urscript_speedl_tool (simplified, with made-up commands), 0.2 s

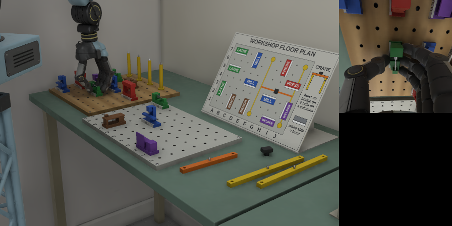R -285 505 1654, 4 100 4, 80 -6 59, 19, tips 0 -23 176, 30 21 178, 0 19 178, -30 19 178. Camera 539, 0 35 94, 100 0 0

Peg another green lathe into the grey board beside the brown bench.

speedl(in_tool([0.003, 0.001, -0.024, 0.00, 0.00, 0.00]), a=5)
rq_move(249)
set_thumb([0.000, 0.000, 0.000])
set_index([0.000, 0.000, 0.000])
set_middle([0.000, 0.000, 0.000])
set_ring([0.000, 0.000, 0.000])
